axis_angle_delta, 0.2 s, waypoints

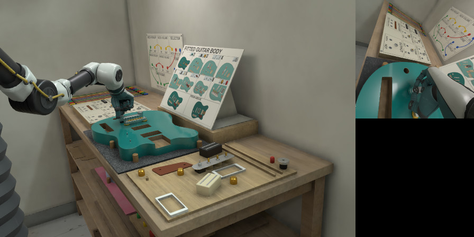R 635 -141 909, 0 0 -100, 96 28 0, 7, tips 17 32 106, 18 64 108, 7 44 64, -10 42 57, -21 41 51. Base. Camera -400 -835 1272, 88 38 -30, 38 -92 -7

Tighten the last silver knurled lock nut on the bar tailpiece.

position: -0.1 -0.2 -0.1; rotation: 0.01 0.01 -1.00 7.0; gripper: 0.0; thumb: 0.3 1.9 -1.1; index: 0.3 -2.1 -1.3; middle: 0.0 0.1 0.0; ring: -0.1 0.1 0.0; little: 0.0 0.0 0.0
base: 0.0 0.0 0.0
